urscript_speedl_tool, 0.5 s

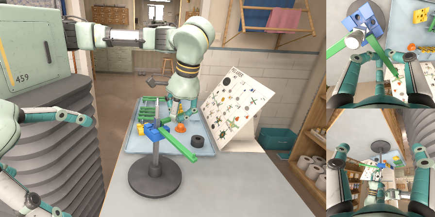R -158 204 209, 30 81 50, -53 -29 80, 142, tips 0 -82 147, 71 41 146, -71 41 146. L 53 264 494, -9 98 17, -58 -19 80, 8, tips 0 19 146, 5 -7 141, -6 -7 142. Base. Camera 471, 2 43 90, 100 -5 0

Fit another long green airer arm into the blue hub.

speedl(in_tool([0.000, 0.000, 0.000, 0.00, 0.00, 0.00]), a=5) # right
rq_move(0) # right
set_thumb([0.000, 0.000, 0.000]) # right
set_index([0.000, 0.000, 0.000]) # right
set_middle([0.000, 0.000, 0.000]) # right
speedl(in_tool([0.001, -0.003, 0.019, 0.00, 0.00, 0.00]), a=5) # left
rq_move(241) # left
set_thumb([0.000, 0.000, 0.000]) # left
set_index([0.000, 0.000, 0.000]) # left
set_middle([0.000, 0.000, 0.000]) # left
set_base([0.000, 0.000, 0.000])
